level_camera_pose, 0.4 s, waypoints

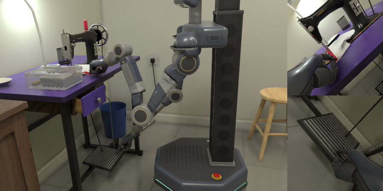R -153 926 1560, 4 100 0, -100 4 2, 0, tips 33 78 95, 31 121 116, 5 40 64, -10 38 58, -22 38 54. L -248 320 1261, -32 93 19, 79 37 -48, 0, tips 33 -78 95, 29 -109 122, 5 -40 64, -10 -37 59, -22 -37 54. Base. Camera 1067, -2 32 95, 100 5 0
R462732640504600500400504502000t500500500i500500500m500500500r500500500l500500500 L438580565468593519579537452000t500500500i500500500m500500500r500500500l500500500 B500500500

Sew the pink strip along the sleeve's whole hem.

R464735640511599500401511502000i496480508 L435580566469593519580536452000i499502501
